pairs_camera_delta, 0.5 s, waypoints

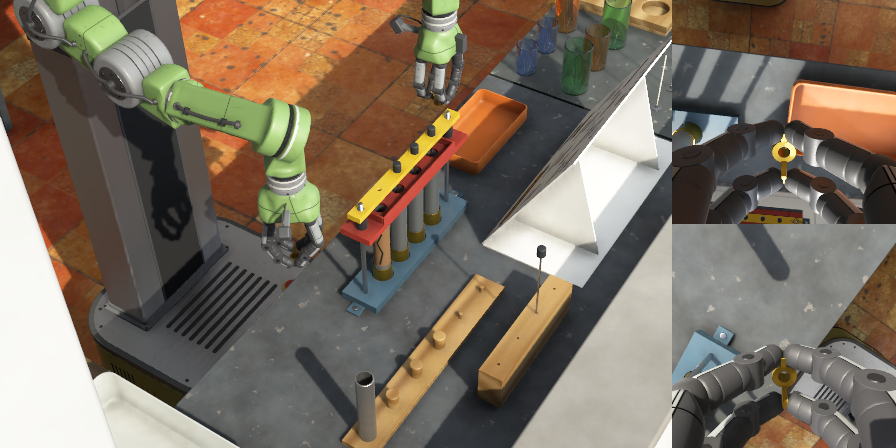R -65 44 1759, 5 70 71, -100 3 5, 0, tips 18 -8 146, 18 8 146, -18 8 146, -18 -7 147. L 182 -235 1992, 6 70 71, 49 -64 59, 0, tips 18 7 146, 18 -8 146, -18 -7 146, -18 8 146. Base. Camera 2147, -6 -70 -71

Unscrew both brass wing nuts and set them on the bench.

R: position x=+8 y=+48 z=+67 rotation rx=+0.9 ry=+18.4 rz=+18.4 thumb thumb_x=+0 thumb_y=+8 thumb_z=-4 index index_x=+0 index_y=-13 index_z=-6 middle middle_x=+0 middle_y=-13 middle_z=-6 ring ring_x=+0 ring_y=+13 ring_z=-6 | L: position x=-16 y=+55 z=+46 rotation rx=+3.2 ry=+38.6 rz=+39.1 thumb thumb_x=+0 thumb_y=-9 thumb_z=-4 index index_x=+0 index_y=+13 index_z=-6 middle middle_x=+0 middle_y=+13 middle_z=-7 ring ring_x=+0 ring_y=-12 ring_z=-6 | base forward=+0 left=+0 turn_left=+0.0
